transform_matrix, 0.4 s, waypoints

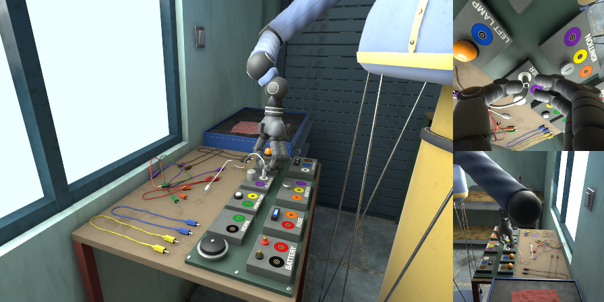R 378 -230 72, 11 17 -98, -35 93 12, 18, tips 0 -21 159, 15 19 160, -15 20 160. Base. Camera 600 580 453, -10 -93 -36, -99 10 1
matrix: -0.930 -0.350 0.108 0.378 -0.330 0.929 0.169 -0.230 -0.160 0.122 -0.980 0.072; gripper: 0.018; thumb: 0.000 -0.021 0.159; index: 0.015 0.019 0.160; middle: -0.015 0.020 0.160
base: 0.000 0.000 0.000

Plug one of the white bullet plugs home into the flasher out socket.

matrix: -0.944 -0.329 0.017 0.379 -0.320 0.929 0.184 -0.230 -0.076 0.169 -0.983 0.075; middle: -0.015 0.019 0.160
